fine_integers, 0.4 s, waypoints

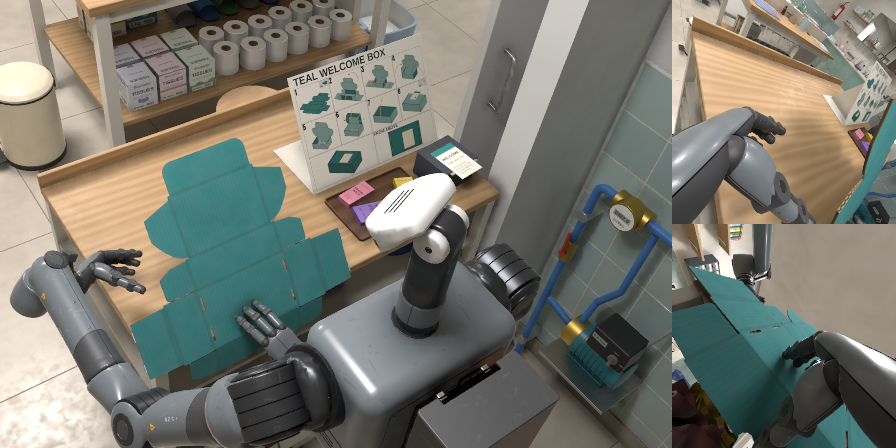R 443 9 -26, 94 7 -35, 30 35 89, 96, tips 17 -13 122, 29 106 123, 6 108 125, -18 107 121. L 615 195 107, -41 -84 -35, -90 31 31, 96, tips 17 13 122, 29 -107 123, 6 -107 125, -18 -107 121. Base. Camera -357 536 1357, 51 -45 -73, -57 -81 10
44316,949,-2631,11134,16935,8564,9600,1704,-1309,12181,2909,10631,12336,560,10776,12451,-1798,10686,12106,61462,19512,10664,13105,-14650,5176,9600,1688,1296,12184,2912,-10653,12323,560,-10693,12456,-1799,-10700,12100,0,0,0

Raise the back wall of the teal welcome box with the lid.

44792,817,-2777,11202,16984,8471,9600,1638,-1266,12198,2905,10593,12350,560,10403,12549,-1797,10676,12109,61586,19590,10512,13106,-14634,5164,9600,1691,1271,12194,2887,-10718,12313,560,-10681,12459,-1799,-10701,12100,-30,0,9
